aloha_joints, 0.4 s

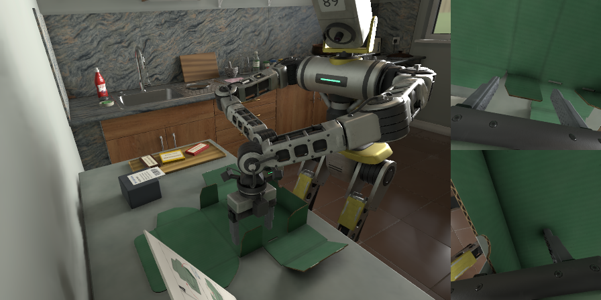R joints 77 15 -101 94 78 -77 -3, 392 -8 15, -2 0 -100, 99 -11 -2, 59. L joints 88 16 -107 56 98 -75 -58, 570 130 66, 0 0 -100, -99 10 0, 90. Torso joints 385. Base. Camera 921 542 549, -51 -75 -42, -81 59 -6
[1.542, 0.288, -1.860, 0.973, 1.718, -1.310, -1.005, 0.82, 1.352, 0.265, -1.756, 1.632, 1.362, -1.347, -0.055, 0.54, 0.385, 0.000, 0.000, 0.000]

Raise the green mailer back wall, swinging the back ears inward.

[1.581, 0.343, -1.895, 1.105, 1.725, -1.293, -0.932, 0.74, 1.327, 0.256, -1.761, 1.585, 1.376, -1.330, -0.095, 0.55, 0.386, 0.000, 0.000, 0.000]
